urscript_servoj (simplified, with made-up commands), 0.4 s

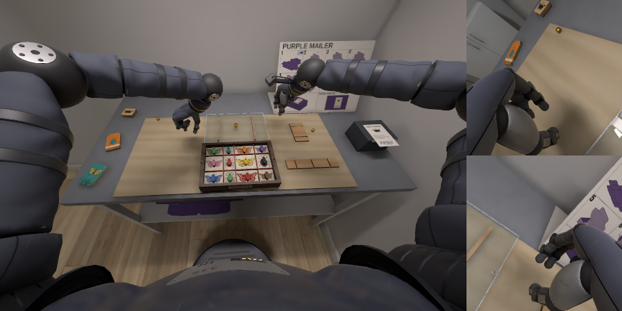R joints 105 45 -113 95 67 -55 62, 635 -227 117, 0 0 -100, 100 -2 0, 29, tips 15 25 124, 24 68 125, 6 69 125, -10 40 66, -21 39 60. L joints 104 12 -120 81 85 -97 133, 576 138 83, -9 6 -99, -35 -94 -2, 14, tips 15 -26 124, 15 -68 126, 6 -42 72, -10 -40 64, -21 -39 59. Torso joints 622. Base. Camera 123 -5 524, 58 -4 -81, -6 -100 0
right: servoj([1.8361, 0.7909, -1.9772, 1.6616, 1.1677, -0.9575, 1.0800])
right: rq_move(179)
right: set_thumb([0.015, 0.025, 0.124])
right: set_index([0.024, 0.068, 0.125])
right: set_middle([0.006, 0.069, 0.125])
right: set_ring([-0.010, 0.040, 0.066])
right: set_little([-0.021, 0.039, 0.060])
left: servoj([1.8189, 0.2109, -2.0929, 1.4192, 1.4767, -1.6917, 2.3139])
left: rq_move(218)
left: set_thumb([0.015, -0.026, 0.124])
left: set_index([0.015, -0.068, 0.126])
left: set_middle([0.006, -0.042, 0.072])
left: set_ring([-0.010, -0.040, 0.064])
left: set_little([-0.021, -0.039, 0.059])
set_torso([0.622])
set_base([0.000, 0.000, 0.0000])

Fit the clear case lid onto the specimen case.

right: servoj([1.7702, 0.5475, -1.9638, 1.6177, 1.0831, -1.0160, 1.3123])
right: rq_move(180)
right: set_middle([0.006, 0.068, 0.125])
right: set_ring([-0.010, 0.040, 0.067])
left: servoj([1.8351, 0.4505, -2.1512, 1.4318, 1.2188, -1.3413, 1.8570])
left: rq_move(219)
left: set_index([0.015, -0.067, 0.126])
left: set_middle([0.006, -0.043, 0.074])
left: set_ring([-0.010, -0.040, 0.065])
set_base([0.000, 0.000, -0.0002])
